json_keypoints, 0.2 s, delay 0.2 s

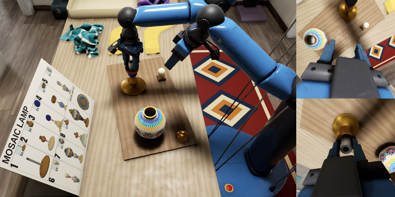R 591 -192 155, 0 0 -100, -80 59 0, 38. L 431 -64 285, 34 -27 -90, -62 -78 0, 56. Base. Camera 545 563 848, -2 -63 -78, -100 4 0
{"right": {"points": [591.0, -192.1, 274.7, 614.9, -209.6, 154.8, 568.0, -175.0, 154.6]}, "left": {"points": [390.5, -32.1, 392.8, 407.7, -94.1, 284.5, 455.2, -34.7, 284.8]}, "base": [0.0, 0.0, 0.000]}

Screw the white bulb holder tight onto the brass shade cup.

{"right": {"points": [590.6, -192.5, 275.3, 619.3, -185.2, 155.5, 562.8, -199.6, 155.2]}, "left": {"points": [390.3, -32.2, 392.5, 407.5, -94.1, 284.3, 454.9, -34.8, 284.6]}, "base": [0.0, 0.1, 0.000]}
